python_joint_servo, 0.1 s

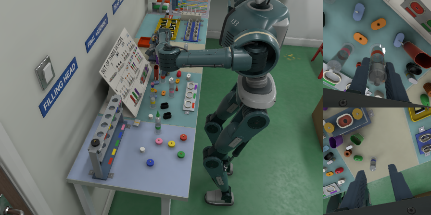R joints 130 72 -121 98 -78 97 34, 420 -420 318, -1 0 -100, -18 -98 0, 37. L joints 85 7 -100 87 84 -77 106, 429 -45 128, 2 -2 -100, 42 -91 3, 25. Torso joints 452. Base. Camera 246 1145 991, 11 -72 -69, -99 -16 0
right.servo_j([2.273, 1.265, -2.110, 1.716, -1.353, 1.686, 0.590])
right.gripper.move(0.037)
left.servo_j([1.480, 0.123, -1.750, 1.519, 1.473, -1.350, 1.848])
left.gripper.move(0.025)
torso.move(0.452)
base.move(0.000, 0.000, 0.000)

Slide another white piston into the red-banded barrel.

right.servo_j([2.273, 1.266, -2.110, 1.718, -1.353, 1.687, 0.591])
left.servo_j([1.441, 0.058, -1.765, 1.422, 1.471, -1.355, 1.820])
left.gripper.move(0.015)
